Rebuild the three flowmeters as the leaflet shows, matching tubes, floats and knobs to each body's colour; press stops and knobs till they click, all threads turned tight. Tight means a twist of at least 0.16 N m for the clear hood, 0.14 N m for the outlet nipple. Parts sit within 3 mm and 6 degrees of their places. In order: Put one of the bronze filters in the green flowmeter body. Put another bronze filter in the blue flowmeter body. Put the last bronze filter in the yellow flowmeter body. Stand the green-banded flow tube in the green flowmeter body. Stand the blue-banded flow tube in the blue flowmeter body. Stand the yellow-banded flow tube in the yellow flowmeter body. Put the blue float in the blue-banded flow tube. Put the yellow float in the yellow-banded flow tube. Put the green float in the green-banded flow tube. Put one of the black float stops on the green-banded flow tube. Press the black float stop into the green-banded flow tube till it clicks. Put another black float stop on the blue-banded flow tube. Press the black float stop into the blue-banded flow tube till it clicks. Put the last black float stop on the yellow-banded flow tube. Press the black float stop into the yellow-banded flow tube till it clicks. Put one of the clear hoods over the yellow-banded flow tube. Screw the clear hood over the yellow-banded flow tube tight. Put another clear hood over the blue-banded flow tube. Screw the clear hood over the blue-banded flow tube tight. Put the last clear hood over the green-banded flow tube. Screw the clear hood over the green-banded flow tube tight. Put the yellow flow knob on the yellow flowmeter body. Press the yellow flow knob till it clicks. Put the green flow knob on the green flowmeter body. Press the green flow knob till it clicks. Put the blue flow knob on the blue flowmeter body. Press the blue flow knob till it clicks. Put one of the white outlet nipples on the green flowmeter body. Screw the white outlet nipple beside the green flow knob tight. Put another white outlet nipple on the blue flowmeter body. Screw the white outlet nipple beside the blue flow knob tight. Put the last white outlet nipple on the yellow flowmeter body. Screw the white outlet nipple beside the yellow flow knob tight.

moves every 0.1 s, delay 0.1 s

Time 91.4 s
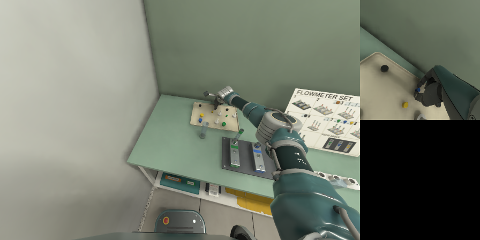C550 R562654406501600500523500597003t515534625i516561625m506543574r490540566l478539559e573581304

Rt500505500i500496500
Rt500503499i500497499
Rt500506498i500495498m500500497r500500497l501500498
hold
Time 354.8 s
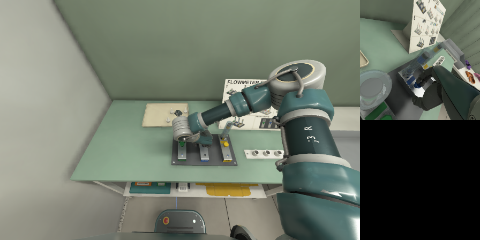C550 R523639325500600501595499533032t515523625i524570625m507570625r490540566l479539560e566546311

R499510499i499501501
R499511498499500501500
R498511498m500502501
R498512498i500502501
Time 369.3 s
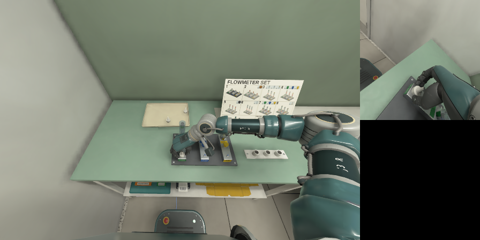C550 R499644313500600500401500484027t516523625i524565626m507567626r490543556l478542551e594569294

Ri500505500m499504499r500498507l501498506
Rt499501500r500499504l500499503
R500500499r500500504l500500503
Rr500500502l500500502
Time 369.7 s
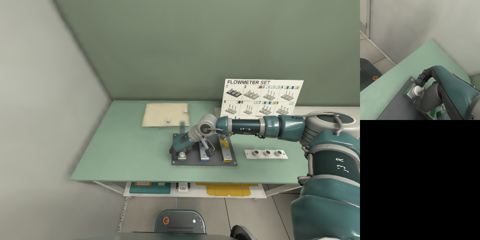C550 R499644313500600500401500484036t515520624i524571626m506572625r490541562l478540556e594569294

Rr500500502
Rt500501500m500499500r500500502
Rr500500502l500500501
Rr500499501
R499500499501487500500e496508502
R499500499501468500500l501499501
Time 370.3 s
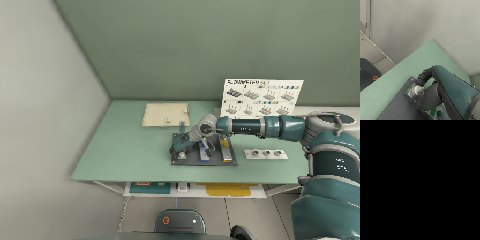C550 R499644313500600500401500484034t515522624i524571626m506571625r490541566l478540559e594569293

R498500499500453500500
R498499500499447500500
R498499499499446499500
R499499498500446499500
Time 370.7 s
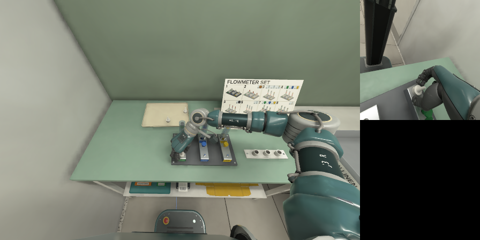C550 R499644313500600500425500434034t515522624i524571626m506571625r490540566l479539560e585573300

R499499499500446500500
R499500499500446500500
R499500499500446499500
R500500499501446498500
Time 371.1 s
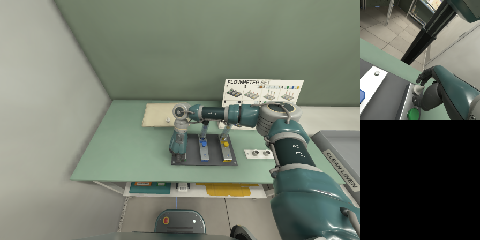C550 R499644313499600500492500400034t515522624i524571626m506571625r490540566l479539560e569573309

R500500500501446499500
R500500500501446499500
R499499499501446499500
R499500499501446499500e475485506
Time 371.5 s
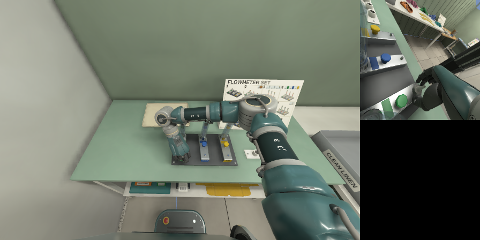C550 R500644313499600500563500423034t515522624i524571626m506571625r490540566l479539560e555570314

R499500499500446499500
R499500499500447499500
R499499499500447499500t500505500i500494500m500496500
R500499500500447500500
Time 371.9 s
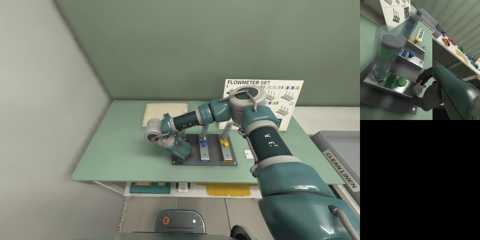C550 R500644313500600500599500488034t515522624i524571626m506571625r490540566l479539560e547564316

R500500499500454500500t500505500i500494500m500495500
R500500498500468500500t500505500i500494500m500495500
R499500499500482500500t500505500i500494500
Rt500500499i499498499m500495500
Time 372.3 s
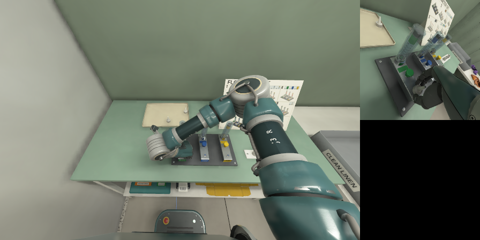C550 R500644313500600500587500550022t515527625i524565626m506565625r490540566l479539560e546557316

R499500499501498500500t500504499i499496499m500499500
Rt500510497i499494498m500497498r500501498l500500498
Rt501515496i499492498m500495497r500500497
Rt501512497i499493498m500496498r500500497l501500497
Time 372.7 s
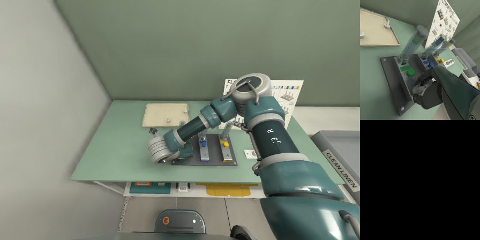C550 R500644313500600500583500556020t515528624i524563626m506564625r490540565l479539559e546556316

Rr500500497
R499500499500504499500m500495499r500500497l501501497
R499500499500522500500t500512497i498492498r500500497
R498500499500542500500m500495498r500500497l500500498
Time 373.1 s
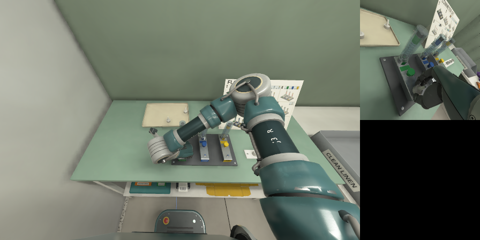C550 R500644313500600500584500554019t515529624i524563626m506564625r490540562l479539556e546557316

R498500499500553500500t501513497r500500497l500500498
R499500499500556500500t502514496i499492497m500494497l500500498e505519498
R499500499500556500500t503515496i498490497m499492497r499501498l500501498
R499499499500555500500
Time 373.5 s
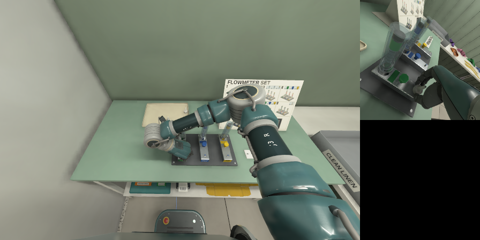C550 R500644313500600500599500489019t514530624i524563626m507564625r491540558l479540553e547565315

R499499498500555501500l500501499
R498500498501555501500r500501499l500501499
R498499498500555500500
R498499498500555500500
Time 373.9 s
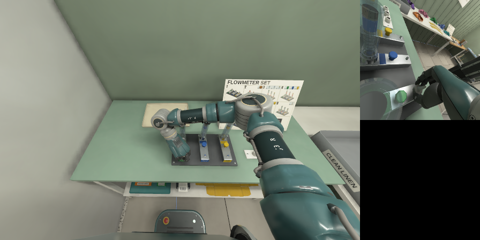C550 R500644313500600500562500422019t516530624i524563626m506563625r490541557l478541552e554571313

R498499499500556500500m500494498r500502499
R498499498501556501500e542505484
R498499498501555501500
R498499498500555501500
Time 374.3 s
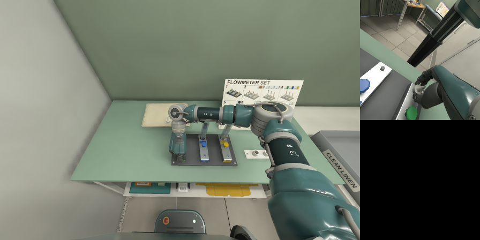C550 R499644313501600500487500401019t516529624i524563626m506563625r490543556l478542551e569574308

R498499499500555500500
R498499499500555500500t500512497i499493498m500497499
R498499499500553500500t500504499i500498499m500499499
R498500499501550501500t501500500i500501500m500501500
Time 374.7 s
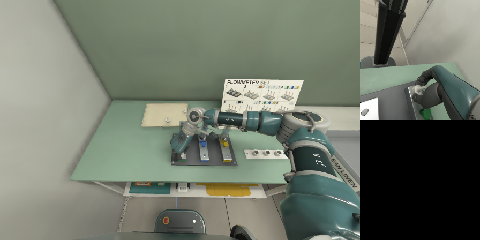C550 R499644313501600500421501439019t516528625i524562626m506562625r490543556l478542551e586574298

R498499499501535501500t501499500i500502500m500501500e520491485
R498499499500516501500t501499500i500503500m500502500
Rt501499500i500503500m500503500
Rt501497499i500507500m500506500r500499501l500499501
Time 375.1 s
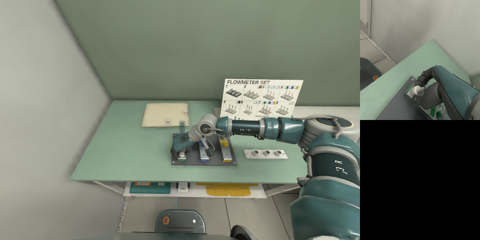C550 R499644313500600500401500484024t515525625i524564626m506564625r490543556l478542551e594571293

Rt501496499i500507500m500506500r500499502l501498503
R500500498500496500500t500496499r500498506l501498505
R500500499500479500500t499499500i500502500r500499504
R499500499500461499500t499501500
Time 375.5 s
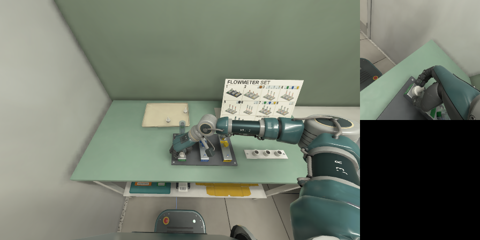C550 R499644313500600500402500482035t516521624i524571626m506570625r490542559l479540554e595571293

R498500500500451500500r500498503l500500502
R498499499500448500500r500498503
R499499499500446500500t500501500r500499503l500500502
R499499499500445499500r500500502l500500502
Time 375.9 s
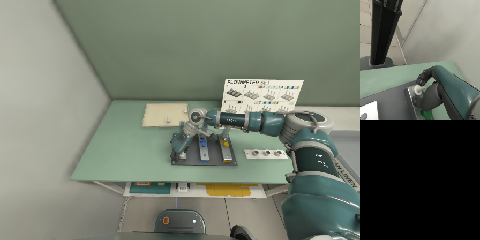C550 R499644313500600500430500428035t515522624i524572626m506571625r490539563l479539557e584574300

R499500499500446499500
R500500500500446499500r500501501
R500500500500446499500r500501501
R500499500501446499500e461489514
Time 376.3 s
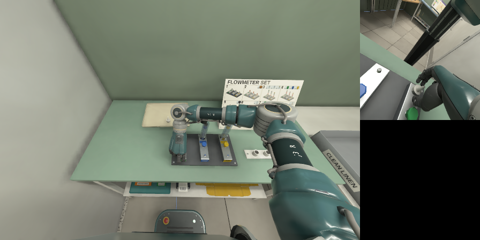C550 R499644313499600500500500400034t515522624i524572626m506571625r490540565l478539559e567574309

R499499499501446499500
R499499499501446499500
R500500499500446499500
R500500500500446499500
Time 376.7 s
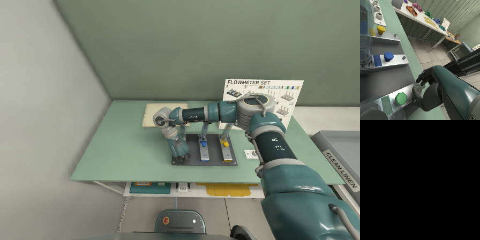C550 R499644313499600500569500428034t515522624i524572626m506571625r490540566l478539559e553570314

R499500500501447499500
R499500499501447499500t500501500i500496499m501499500
R499499499500447499500t500504500i500494499m501496500
R500499499500448499500i500494500
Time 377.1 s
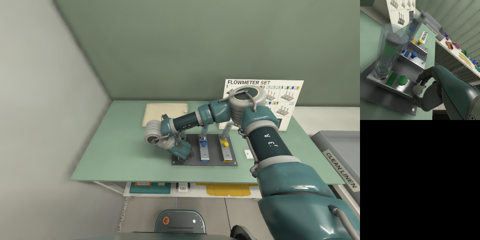C550 R500644313500600500600500496033t515522624i524571626m506571625r490540566l478539559e547564316

R499500498500459500500t500504500m500496500
R499500498500473500500t500503500i500496500m500496500
R499500499500487500500t500503500i500495500m500496500
Rt500504500i500499500m500501500
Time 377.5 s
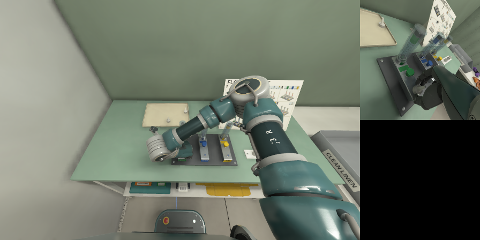C550 R500644313500600500585500552024t515527624i524565626m507566625r490540566l478539559e546558316

Rt500504499i499498499m500499499
Rt500509497i499495498m499496498r500500498l501500498
Rt500509497i499494498m499494498r500500497
Rl501501497
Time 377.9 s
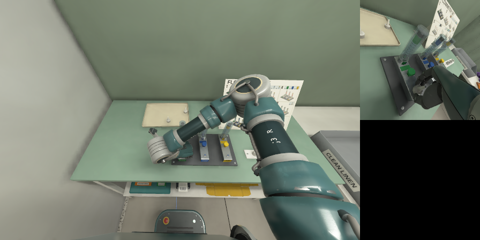C550 R499644313500600500583500555021t515529624i524565625m506566625r490540565l479539559e547557316

R499500499500510500500i499494499r500500497
R499500499500531500500t501509498r500500497l500500498e498512500
R499500499500548500500l500500498
R499500499500555500500t502510498i499494498r500500497l500500498
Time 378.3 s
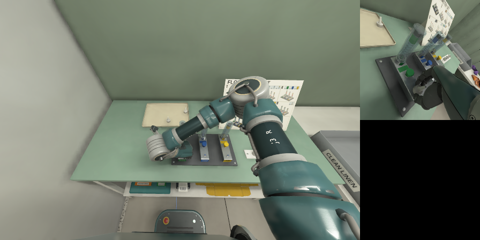C550 R499644313500600500592500539020t514529624i524564625m506565624r490540561l479540556e546559316

R499499499500555500500t502511498i498493498m500494499l500501498
R499499499500555500500t502512497i498492498m500494498r500501497l500501498
R499500498500555500500t502513496m500493497l500501498
R498500498500556500500i499492497m500493497
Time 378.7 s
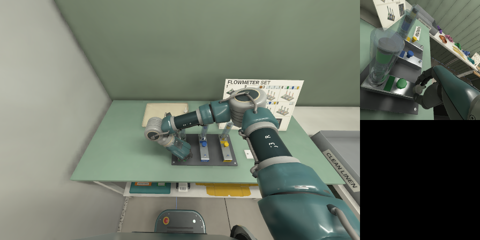C550 R500644313500600500593500463020t514529624i524564626m506564625r491540558l479541553e549568315

R498499498500556500500t502513496m500494498r499501499l500501499e524509494
R498499498501555500500
R498499499501555500500
R498499498500555501500r500501499
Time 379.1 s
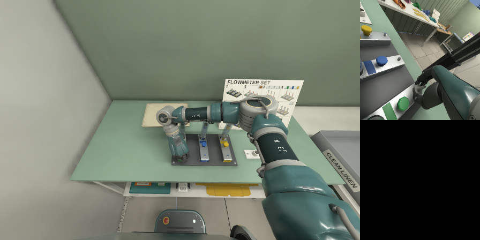C550 R499645313501600500538500408019t515529624i524563625m506564625r490542557l478542551e558572312

R499499498500555501500
R498499498501555501500
R498499498501556500500
R498499498500556500500
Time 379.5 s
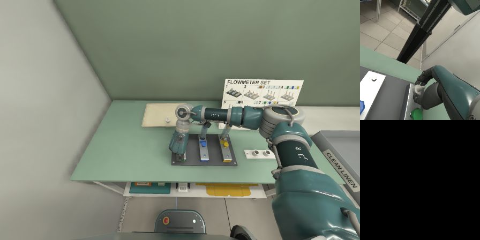C550 R499645313501600500461500408019t516529624i524563625m506563624r490542556l478542551e575575305

R498499498500554501500t501508498i499496499m500498499
R498499498501552501500t500501500i499500500m500499500
R498499498501545501500t501500500i500501500m500501500
R498499498500527501500t501499500i500502500m500502500
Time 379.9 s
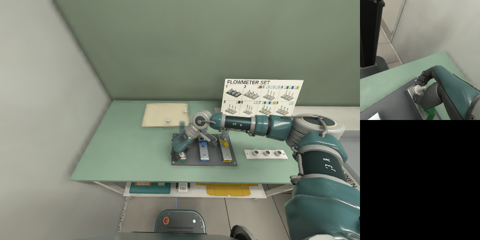C550 R499645313501600500408501462021t515527624i524563625m506563625r490542556l478542551e591574295

Rt501499500i501503500m500503500e505494497
Rt501499499i501504500m500504500
Rt501497499i500506500m500506500r500498502l500499501
R499500499t501497500r500498506l500498505
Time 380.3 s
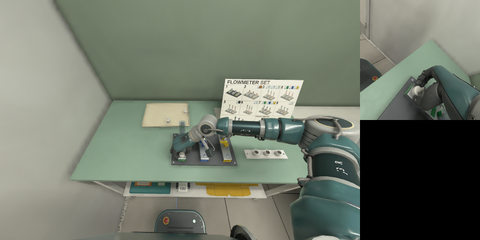C550 R499644313499600500401499485027t514524624i525566625m506566625r490542556l478542551e595571292

R500500499501494499500m500503501l500499503
R500500500501477499500t500500501i499502501l501499505
R499500500500460499500m500501500r500500502l501499504
R498500500499450500500t500501500r500500502
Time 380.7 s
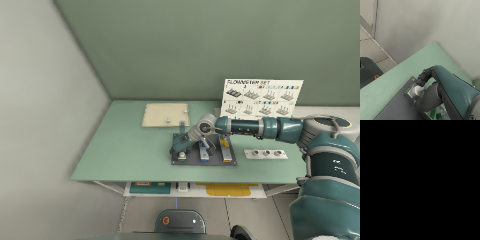C550 R499644313500600501404501472035t515521624i524571625m506571625r490540562l478540555e593572294

R498500499500447500500r500500502
R499499499500446500500r500500502l500500501
R500499499500446499500r500500502
R500499499500446499500
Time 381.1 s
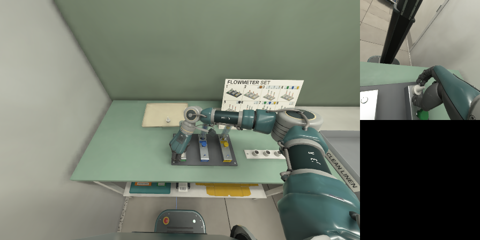C550 R499644313499600500447500415034t515522624i523572626m506571625r490540564l479539559e579574303

R500500499500446499500r500500501
R499500499500446499500
R499500500501446499500
R500500500501446499500
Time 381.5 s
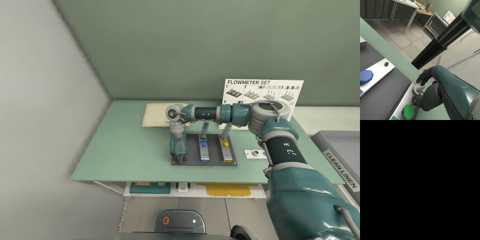C550 R499644313499600499520500402034t515522624i523572626m506571625r490540566l479539559e563573311

R500500499501446499500
R500499499501446499500
R500499500501446499500e477483506
R500500500501447499500
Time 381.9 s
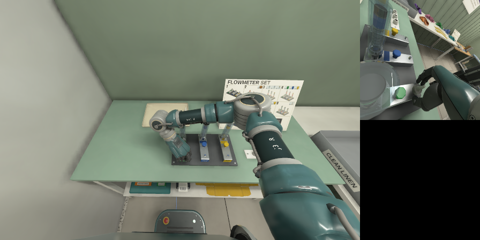C550 R499644313499600500583501444034t515522624i523572626m506571625r490540566l479539559e551569314

R499500499500447499500t500503500i500496499m500498500
R499500498500447499500t500505500i500494500m500496501
R499499499500449499500i500494500
R499500499500461500500t500504500i500495500m500495500
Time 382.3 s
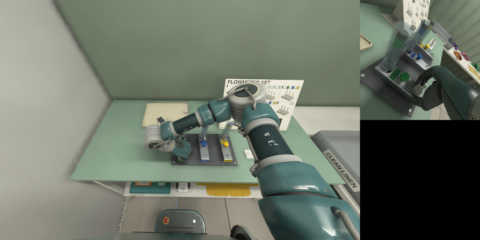C550 R500644313500600500599500516029t515525624i523568625m506570625r490540566l479539559e546562316

R499500499500475500500t500504500i500494500m500494500
R499500499500488500500t500504500i500499500m500494500
R499500499t500501500i500498500m500499500
Rt500506498i499495498m500498498r500500499
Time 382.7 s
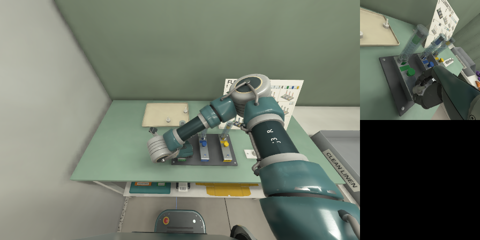C550 R499644313500600500584500555022t516528625i524565626m506564626r490540566l479539559e546557316

Rt500512497i499492498m500495497r500500497l500500497
R499500499500504500500t500511497i499493498l501500497
R499500499501522500500t500511497i499493498m500494498r500500497
R499500499501542500500t500511497r500500497l501501498
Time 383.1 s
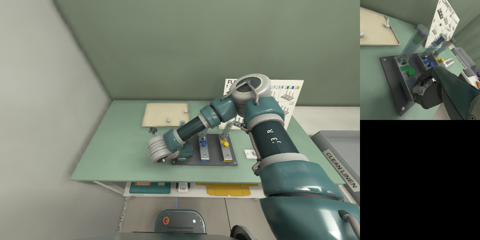C550 R500644313500600500584500553020t516529624i524564626m506564625r490540563l479539557e547557316

R499500499500553500500t501512497l500500498
R499499498500555500500t502513497i499492498m500493498r500500497l500500498
R499499498500555500500t502514496m500492497r500500497l500500498
R498500498500555500500t502515496l500501498
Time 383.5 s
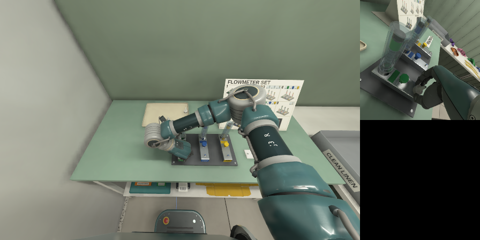C550 R500644313500600500599500489020t515529624i524563626m506565625r490540560l479540555e547565315

R498500499500556500500i498491497r500501498l500501498
R498499498500556501500l500501498e524510494
R498499498500555501500
R498499499500555500500r499501499l500501499
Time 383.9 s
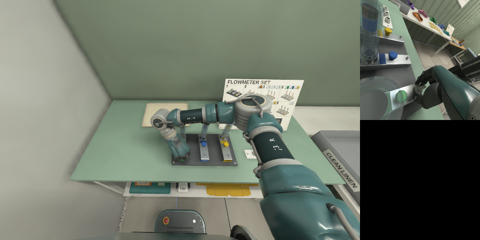C550 R500644313501600500562500421019t516529624i524563626m507564625r490541558l478541552e554571313

R498499498500555500500
R498499498501555500500
R498499498501555501500r500502499
R498499498501556501500
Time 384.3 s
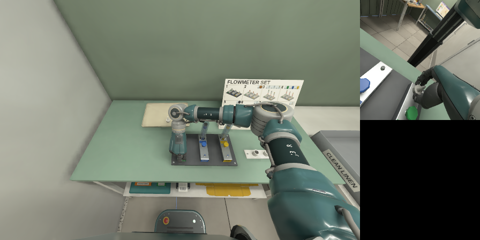C550 R499645313501600500488500401019t516529624i524563626m507564625r490541557l478542551e569574308

R498499499500556501500
R498499499500555500500t501512496i499494498m500495498
R498499499500553500500t500504499i500498499m500498499
R498499499501550501500t501500500i500501500m500501500r500499500
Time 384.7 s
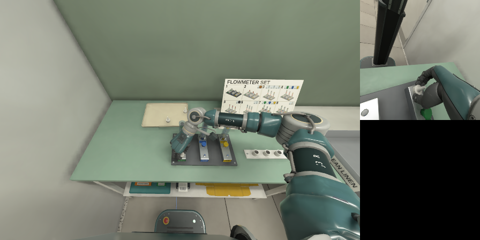C550 R499645313501600500421501439020t516528625i524563625m507563625r490543556l478542551e586575298

R498499499501535501500t501500500i500502500m500502500e520491485
R498499498500516501500t501499500i500503500m500503500
Rt501499500i500503500m500503500
Rt501496499i500507500m500506500r500500501l500499501
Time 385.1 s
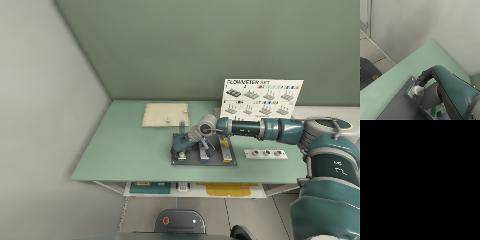C550 R499644313500600500401500484025t515525625i524564625m507565625r490542556l478542551e594572292

Rr500499502
R500500498500493500500t500497499r500499506l501498505
R500500499500476499500t499500500r500499504l501499504
R499500500500458499500
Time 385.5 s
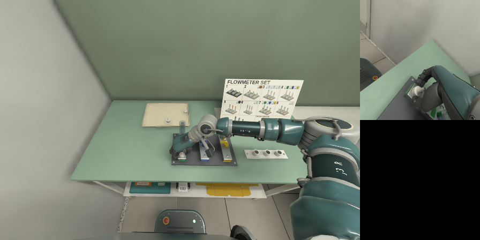C550 R499644313500600500402500482034t516521624i524571625m507571625r490541559l478540553e595572292

R498500500500449500500r500500502l501499503
R498500499500447500500
R499500499500446500500r500500502
R500499499500446499500r500500502l500500502
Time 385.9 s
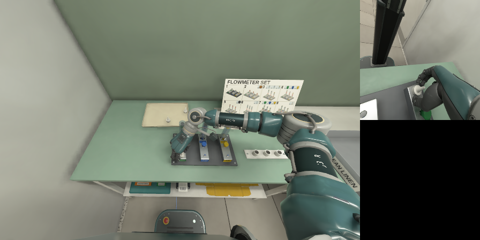C550 R499645313500600500433500426034t515522624i524571625m507571625r490541563l479539557e583575301

R500499499500446499500r500500502
R500500499500446499500r500500502
R499500500500446499500
R499500500501446499500
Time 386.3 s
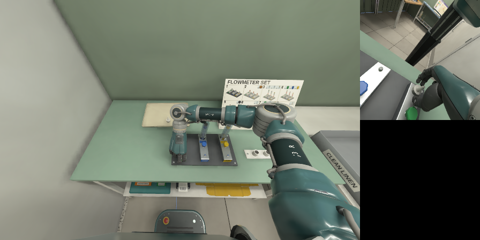C550 R499644313499600500503500400034t515522624i524571625m507571625r490541565l479539559e567574309

R500500499501446499500e465488511
R500500499501446498500
R500500500501446498500
R499500499500446499500
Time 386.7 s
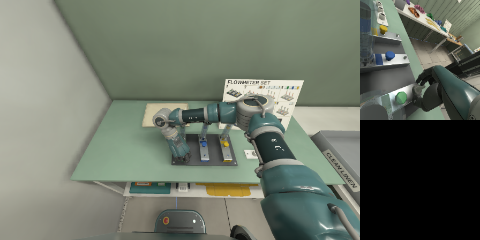C550 R499645313499600500571500430034t515522624i524571625m507571625r490541566l479539559e553570314

R499499499500446499500
R500499499500447500500t500503500i500497500m500497500
R499499499500447500500t500504500i500496500m500496500
R500500499500450500500t500504500i500496500m500496500
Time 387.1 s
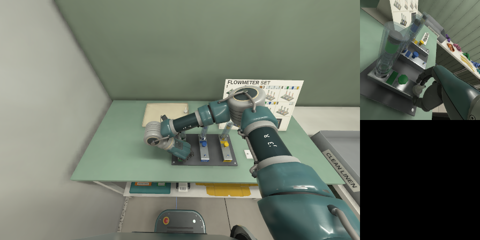C550 R500645313500600500600500499033t515522624i524571625m507570625r490541566l479539559e547565316

R499500499501462499500t500504500i500496500m500496500
R499500499501476499500t500503500i500496500m500496500
R499500499500489500500t500503500i500496500m500496500
Rt500499500i500495500m500501500
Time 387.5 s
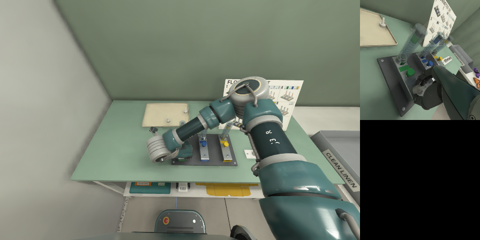C550 R500645313500600500585499553023t515527624i524565625m507565625r490541566l479539559e546558316

R499500499500500500500t500504499i499498499m500498499
Rt501510497i499497498m499496498r500500498l500501498
R499500499500505500500t501509498i499498499r500500497l501500497
R499500499500524500500t501509498i499496499l501500497
